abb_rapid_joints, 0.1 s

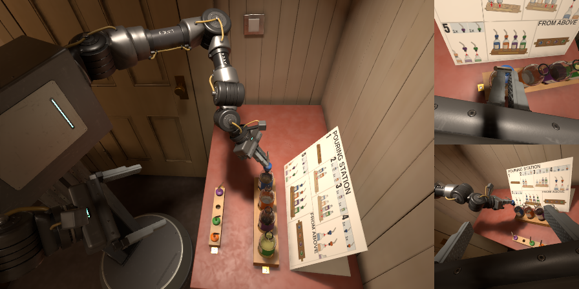R joints 76 30 -52 139 -64 -24 -42, 445 7 515, 37 84 -40, 81 -50 -31, 110. L joints 80 63 -110 116 -31 -46 -54, 550 386 214, 65 4 -76, 7 -100 0, 7. Torso joints 917. Base. Camera 709 -110 944, -37 52 -77, 87 49 -8
T_ROB_R: MoveAbsJ [75.8,30.4,-51.6,138.7,-64.4,-23.7,-41.9], vmax, fine, tool0;
T_ROB_R: g_MoveTo 110.0;
T_ROB_L: MoveAbsJ [79.6,62.6,-110.1,115.8,-31.2,-46.4,-54.5], vmax, fine, tool0;
T_ROB_L: g_MoveTo 6.7;
Set_torso [917.4];
Set_base [0.0,0.0,0.0];

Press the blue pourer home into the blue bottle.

T_ROB_L: MoveAbsJ [79.1,62.6,-110.2,115.6,-30.4,-46.5,-55.1], vmax, fine, tool0;
T_ROB_L: g_MoveTo 0.5;
